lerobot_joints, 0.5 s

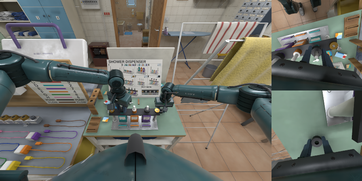R joints 76 36 -104 87 -100 67 55, 481 -181 16, 0 0 -100, 1 100 0, 33. L joints 97 28 -109 107 91 -73 -128, 408 79 139, 0 0 -100, 44 90 0, 32. Torso joints 453. Base. Head 0 44. Camera 111 0 565, 72 0 -69, 0 -100 0
{"right_j1.pos": 76.3, "right_j2.pos": 35.8, "right_j3.pos": -104.0, "right_j4.pos": 86.7, "right_j5.pos": -100.4, "right_j6.pos": 67.5, "right_j7.pos": 55.1, "right_grip.pos": 30, "left_j1.pos": 96.8, "left_j2.pos": 27.5, "left_j3.pos": -109.2, "left_j4.pos": 107.4, "left_j5.pos": 91.0, "left_j6.pos": -73.0, "left_j7.pos": -127.7, "left_grip.pos": 29, "t1.pos": 452.6, "forward.pos": 0.0, "left.pos": 0.0, "turn_left.pos": 0.0, "pan.pos": -0.1, "tilt.pos": 43.6}

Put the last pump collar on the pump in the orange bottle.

{"right_j1.pos": 76.2, "right_j2.pos": 35.8, "right_j3.pos": -104.0, "right_j4.pos": 86.6, "right_j5.pos": -100.4, "right_j6.pos": 67.4, "right_j7.pos": 55.0, "right_grip.pos": 22, "left_j1.pos": 95.6, "left_j2.pos": 27.8, "left_j3.pos": -108.2, "left_j4.pos": 106.8, "left_j5.pos": 90.8, "left_j6.pos": -73.9, "left_j7.pos": -166.1, "left_grip.pos": 22, "t1.pos": 453.0, "forward.pos": 0.1, "left.pos": -0.1, "turn_left.pos": 0.0, "pan.pos": -0.2, "tilt.pos": 43.6}
